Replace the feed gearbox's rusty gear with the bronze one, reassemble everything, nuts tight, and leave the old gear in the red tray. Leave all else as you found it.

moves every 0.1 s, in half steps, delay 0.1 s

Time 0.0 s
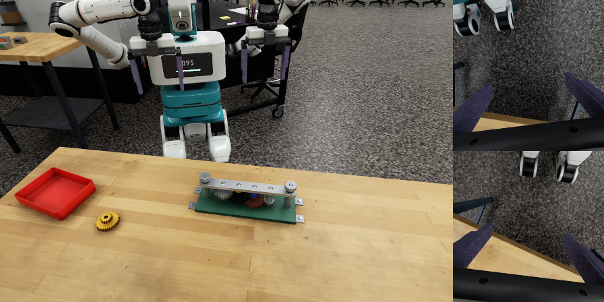C537 R443593460500600500599500515128e371539480 L532591475500600500599500515128e569537539

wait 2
L504498500
L510496501498502500500
L518494501496504500500
L524494503494506502500e511506523
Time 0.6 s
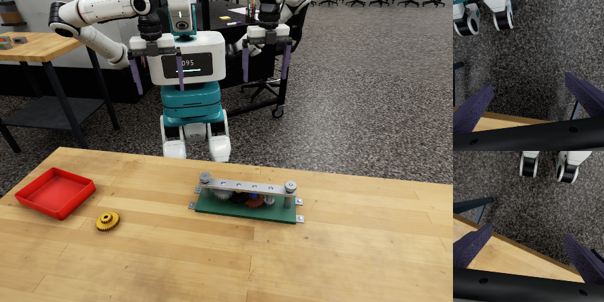C537 R443593460500600500599500515128e371539480 L534590475500600498599500514128e570538541

L530492506492506502500e510508531
L534488506492508500500e514512531
L540488506492510500500e518516531
L544490509490510501500e520520537
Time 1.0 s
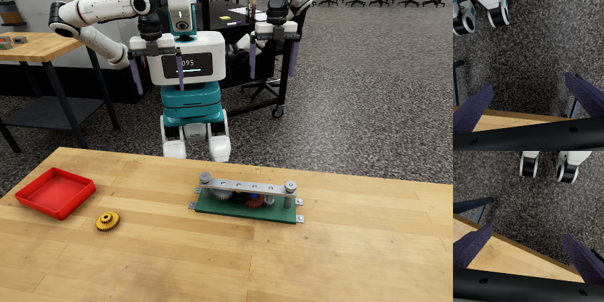C537 R443593460500600500599500515128e371539480 L541588476499600492600502507128e573540548

L547492513488512501500e522528541
L551492513488516499500e524532542
L551494513488518499500e524536542
L551498515486520501500e524542542
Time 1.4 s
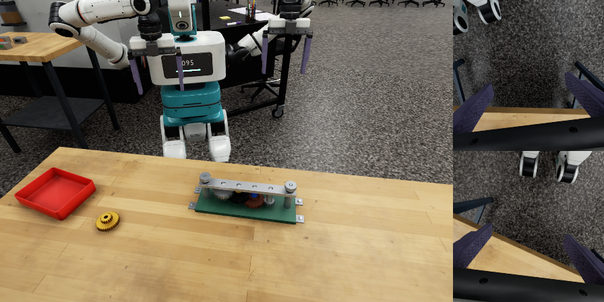C537 R443593460500600500599500515128e371539480 L553586479496598483600503495128e579548557

L549504515486524501500e526550540
L547508513486526499500e526554532
L544512509484530497500e524558526
L538516506484534497500e525564520
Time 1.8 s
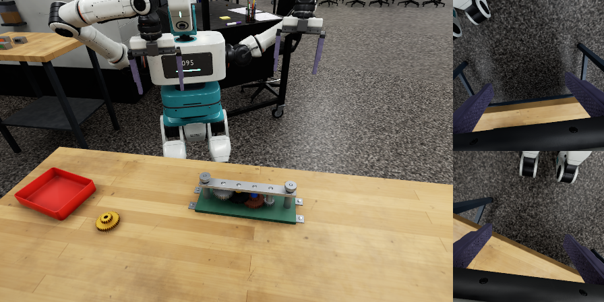C537 R443593460500600500599500515128e371539480 L563588482491596472597502474128e585560564

L530520502484536497500e523566511
L522522493482540495500e522570501
L513524487480544493500e521572491
L503524480481548491500e517566481
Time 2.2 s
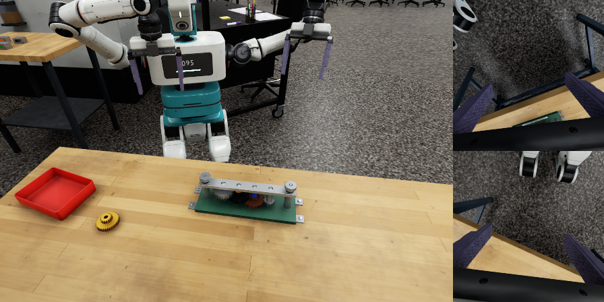C537 R443593460500600500599500515128e371539480 L568593481484591463584493446128e590577565

L494522472481550489500e516562469
L484520465481554487500e513558457
L472518462481556485500e509554450
Re500498498 L460518461483558485500e505542444
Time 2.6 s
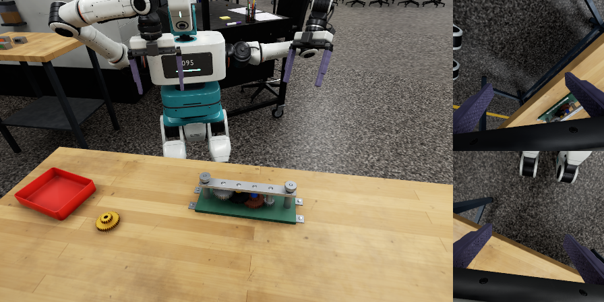C537 R443593461500600500599500515128e371539480 L565597474475587458554476419128e593590556

Re500502498 L448516461485560485500e502530440
Re500504498 L440516462487560485500e500518440
L438518468489560485500e497508444
L435516474493558488500e497496448
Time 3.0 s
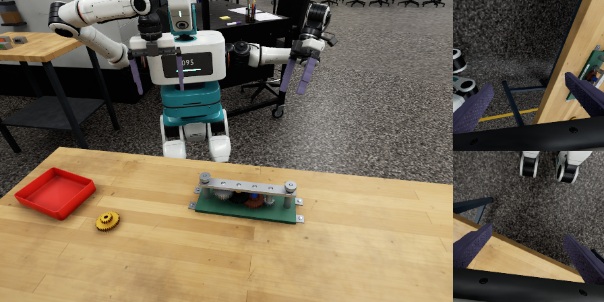C537 R443593460500600500599500515128e371539480 L552601465467587463509464407128e593595542

Re500502500 L437516480495554488500e495486454
Re500504500 L441516486495552488500e493482457
Re502502500 L442514490495550488500e492478459
L448514491497548486500e488474459
